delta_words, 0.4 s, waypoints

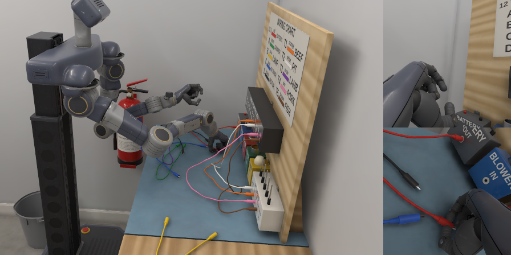R 168 791 1475, 0 100 0, 78 0 62, 0, tips 18 36 105, 19 57 106, 7 43 69, -10 40 62, -21 39 56. L 88 561 1584, 94 34 7, -19 69 -70, 11, tips 18 -28 106, 18 -66 108, 6 -44 75, -10 -40 66, -21 -39 60. Base. Camera 786, 3 41 91, 100 -7 0

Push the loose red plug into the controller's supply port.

R up 1t502515493i503486493m500500496r500500497l500500498 L right 0 open 1t500500500i500500500m500500500r500500500l500500500 B500500500
